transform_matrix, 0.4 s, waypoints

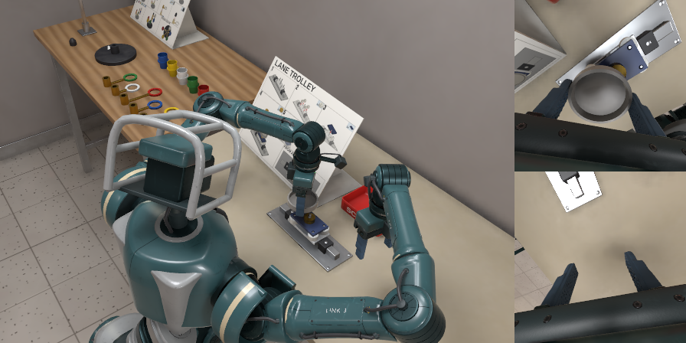R 370 -273 146, -1 1 -100, 95 -30 -1, 70. L 398 -26 106, 0 1 -100, -84 -54 -1, 80. Base. Camera -360 -650 1029, 52 55 -65, 73 -69 0
right matrix: 0.298 0.954 -0.006 0.370 0.954 -0.298 0.008 -0.273 0.006 -0.008 -1.000 0.146; gripper: 0.070
left matrix: 0.544 -0.839 -0.001 0.398 -0.839 -0.544 0.013 -0.026 -0.011 -0.006 -1.000 0.106; gripper: 0.080
base: 0.000 0.000 0.000

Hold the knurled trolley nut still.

right matrix: 0.298 0.954 -0.009 0.367 0.954 -0.298 0.001 -0.305 -0.001 -0.009 -1.000 0.150
left matrix: 0.544 -0.839 0.003 0.394 -0.839 -0.544 0.008 -0.057 -0.006 -0.007 -1.000 0.108; gripper: 0.070
